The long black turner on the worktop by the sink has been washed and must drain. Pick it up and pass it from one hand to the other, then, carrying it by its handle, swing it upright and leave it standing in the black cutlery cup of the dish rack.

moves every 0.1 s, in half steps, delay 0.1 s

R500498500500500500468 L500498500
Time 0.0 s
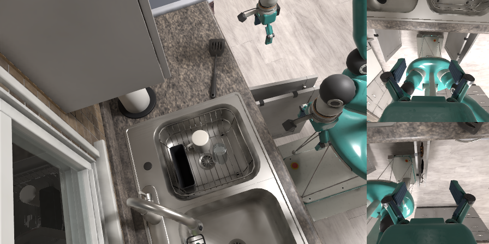C563 R549733456500600500472500596096e620668451 L567706337500600500471500596096e633669318

R493502502500494500500
R479506502499486501500
R463512503497476503500
R451518505496468504500
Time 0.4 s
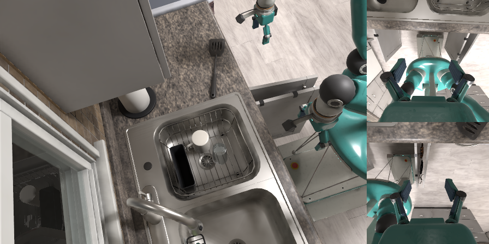C563 R544735456499600499462501593065e616669451 L567706337500600500471500596096e633669318

R445520505496464504500
R445520505496464504500
R445522505497464506500
R446522504497464506500
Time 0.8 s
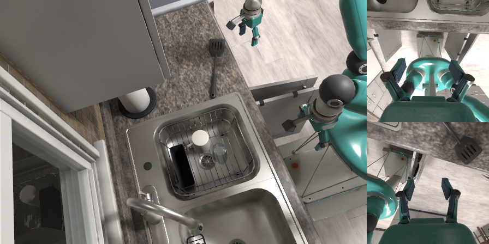C563 R534739457497600496442502581064e608673452 L566706337500600500471500596096e633669318

R446524504497464506500
R445524505496464504500
R445526505496464504500
R445526505497464506500
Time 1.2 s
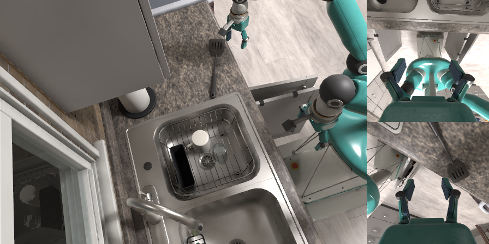C563 R520745458496600491420502559064e593681452 L566706337500600500471500596096e633669318

R446528504497464506500
R446530504494464506500
R445536502494462506500
R445542502497464506500
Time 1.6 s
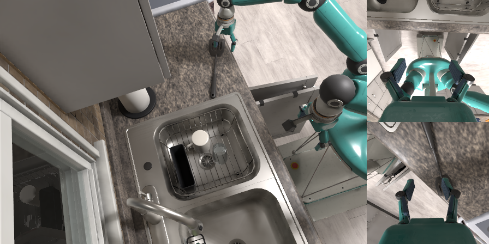C563 R510751459495599487408501538064e584689453 L567706337500600500471500596096e633669318

R452546501499470504500
R465548499497476503500
R480534497497486503500
R494514500
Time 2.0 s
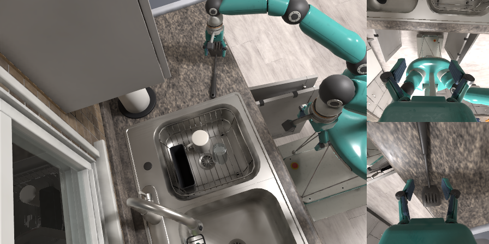C563 R500762459496599484402499518064e573702452 L566706337500600500471500596096e633669318

R501498501501500501500
R501496501
hold
R500510497
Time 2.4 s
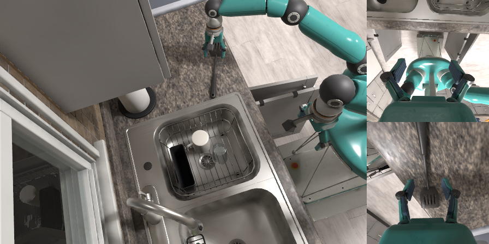C563 R500763459496599485401499517064e572703452 L566706337500600500471500596096e633669318

R504530493
R504546490
R503552491500502500486
R503546491
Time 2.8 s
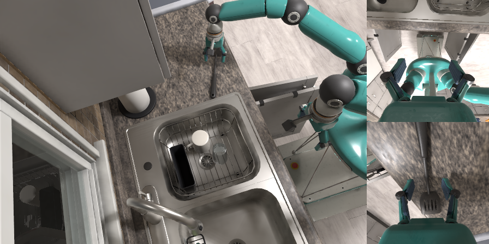C563 R500770457496599485402499517064e573703452 L567706337500600500471500596096e633669318

R503532494
R500514497
R500504500
R500498500
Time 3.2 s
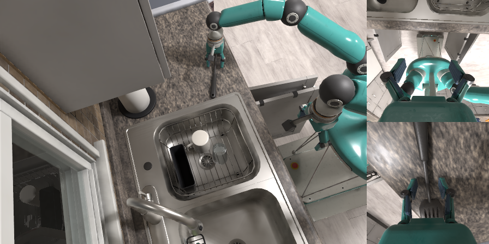C563 R500777456496599485402499518050e572705453 L566706337500600500471500596096e633669318

R501496499499500501460
R501496499499500501460
R501498501500500500460
R501498501500500500466
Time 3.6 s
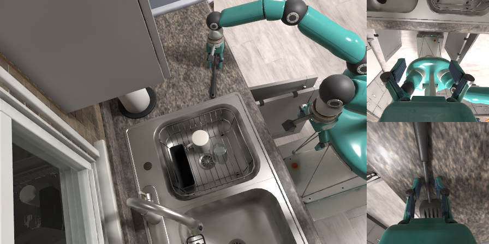C563 R500777456495599484402498518027e572704453 L567706337500600500471500596096e633669318

hold
hold
hold
hold
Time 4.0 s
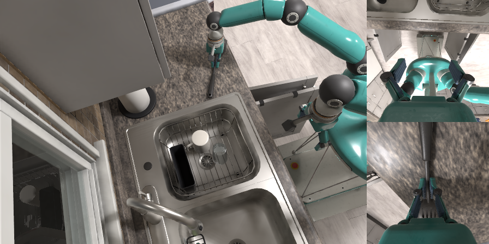C563 R500777456495599484402498518008e572704453 L566706337500600500471500596096e633669318

hold
hold
R501494501
R501492501
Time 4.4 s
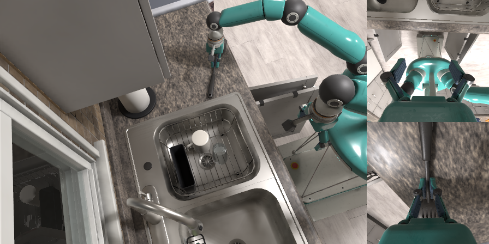C563 R500777456495599484402498518008e572704453 L566706337500600500471500596096e633669318

hold
R501496499
hold
L503496500500500500464
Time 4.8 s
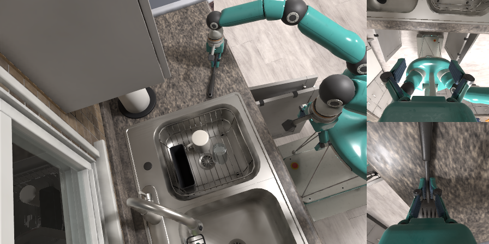C563 R500777456495599484402498518008e572704453 L566706337500600500471500596096e633669318

R501490501 L500498503499504501500
R501480501 L494500509496512504500
R504466499501498501500 L486504514493520507500
R507456493501498504500 L481508520492528509500
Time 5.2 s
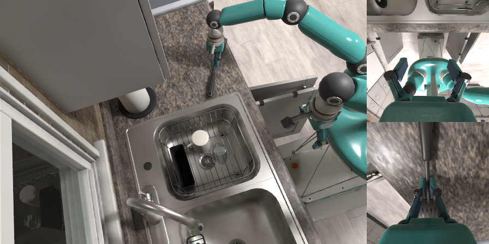C563 R500774456495599484402498518008e573704453 L565707338498600498477501597084e633669318

R507450487500498506500 L479508522490532510500
R508450483499498507500 L479508522490532513500
R511454477497496509500 L478508523490532513500
R512458473499496510500 L478508523492534511500
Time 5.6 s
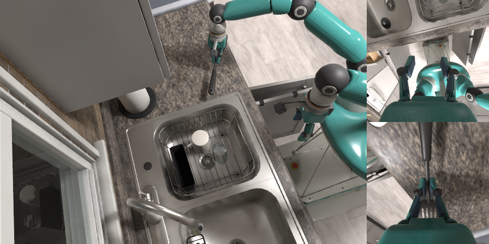C563 R502764453491598484402493516008e577697452 L560709342489599493500507600060e632669321

R512460470499496510500 L478506523492534511500
R514462466499494513500 L478508523490532510500
R515464464499494513500 L478508523489532511500
R514466463499494513500 L478508523490534513500
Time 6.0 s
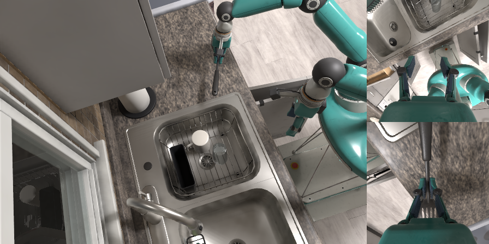C563 R504757446483597483402485512008e584688450 L555712347480597489523515596060e632669324

R512468462499494513500 L478508523490534513500
R514470460497494514500 L478508523492532511500
R515472462497494514500 L478508523490532510500
R515472459497494514500 L478506523490534510500
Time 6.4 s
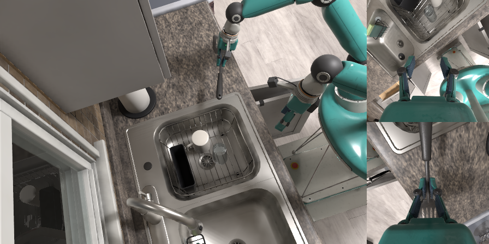C563 R507751438474595481404475508008e592681449 L550714352468594489545525586060e632669326

R515472459499494513500 L478506523490534513500
R515474459500494514500 L478506523490532513500
R515476459499494516500 L478506523492532511500
R516476457497494514500 L476508524492532511500
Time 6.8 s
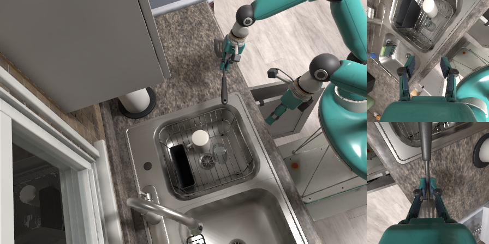C563 R510745429465591480406465504008e599676447 L545716357458590491562536570060e632669327

R515476456497494514500 L476508524490534513500
R515478456499494516500 L478508523489534511500
R515478456499492516500 L479508524490532510500
R515478456499492516500 L478508526492532511500
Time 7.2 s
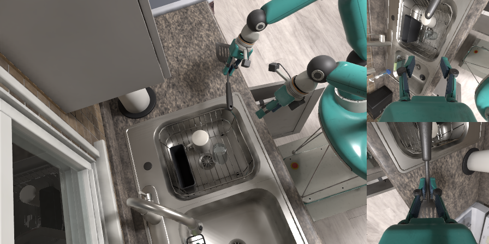C563 R513741419456587477411454500008e606672446 L539718362449586496574546550060e631669328

R515480456497494514500 L476506524492534511500
R515480456497494514500 L479508522490534513500
R516480454499494516500 L478508523490532513500
R516480454499492516500 L478506523492532511500
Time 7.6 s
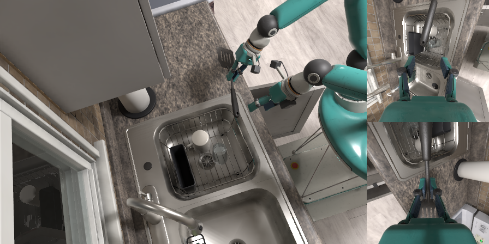C563 R516737409447581474417445497008e611669446 L534721368442581504579555527060e630670328

R514482460499494513500 L482506521492530509500
R511488469499496510500 L486506517493524507500
R508492480499496507500 L492502511497514506500
L496498504
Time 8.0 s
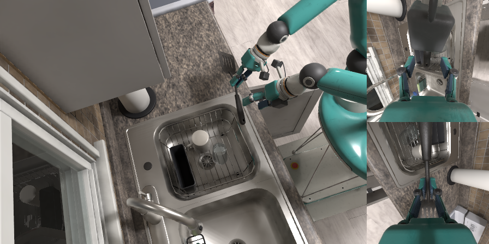C563 R518735401441576471422438494008e615668445 L530722372439578511579561508060e628671329

hold
L500498500500500500500
R500496500 L503498500
hold
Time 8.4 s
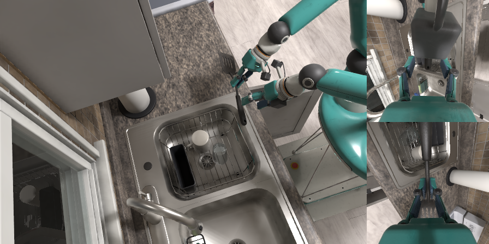C563 R519734401441575471423437493008e616668445 L530723372438578512579561507060e628671329

L499500501
L486518503
L473536505
L463548506500500497500
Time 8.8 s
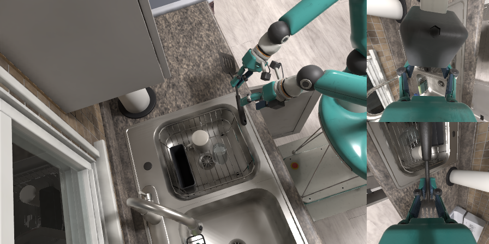C563 R519734401441575471423437493008e615668445 L528725372438578512579561507060e627672329

L463550506500498497490
L472538506
L483520503501500501500
L493506502
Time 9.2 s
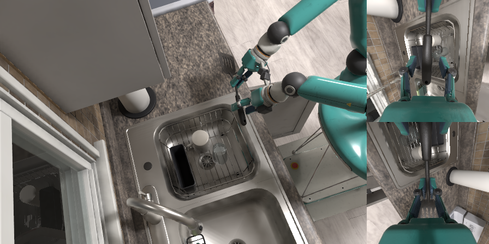C563 R518734401441575471423437493008e615668445 L521735374439579511580560508050e619677332

hold
hold
L503498500500500500460
L503496500500500500460
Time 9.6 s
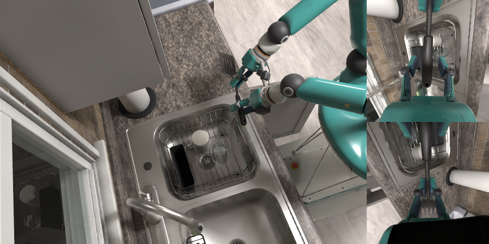C563 R518734401441575471423437493008e615668445 L520736374439578512579561508050e618677332

L503496500500500500460
L501496501500500500460
L500498500500500500468
hold
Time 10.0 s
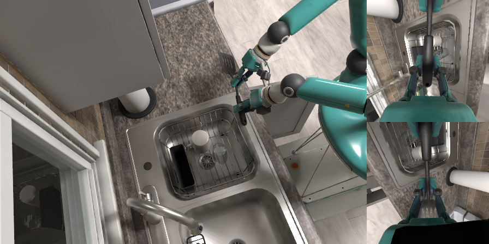C563 R519734401441576471423437493008e615668445 L520735374439578512579561508023e618677332

hold
hold
hold
hold
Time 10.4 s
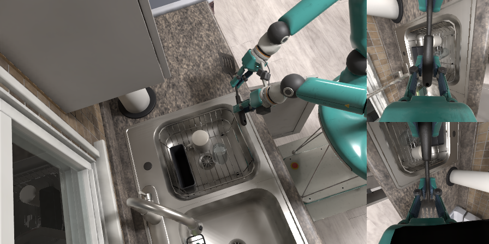C563 R518734401441576471423437493008e615668445 L520736374439578512579560508022e618677332

L503496500
hold
hold
R501496501500502500536
